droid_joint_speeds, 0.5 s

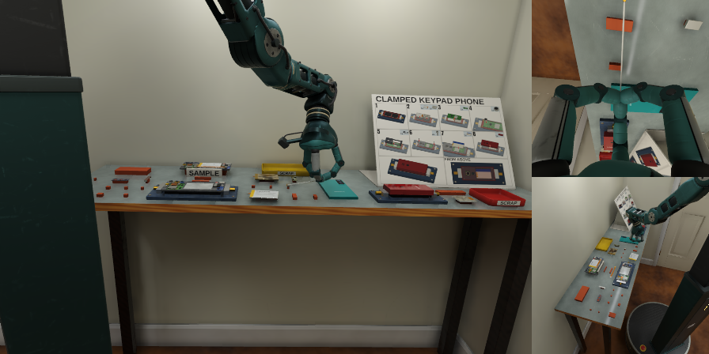R joints -8 33 45 -19 -109 -17, 512 7 46, 14 -10 -99, 89 46 8, 0, tips 0 -7 136, 6 4 136, -6 3 136. Torso joints 758. Base. Camera -163 -530 296, 64 72 -28, 75 -66 3

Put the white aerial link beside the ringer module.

[-0.10, -0.16, 0.29, -0.15, -0.09, -0.26, 1.00, 0.000, 0.000, 0.000, 0.000, 0.000, 0.000, 0.000, 0.000, 0.000, -0.001, 0.000, 0.000, 0.000]
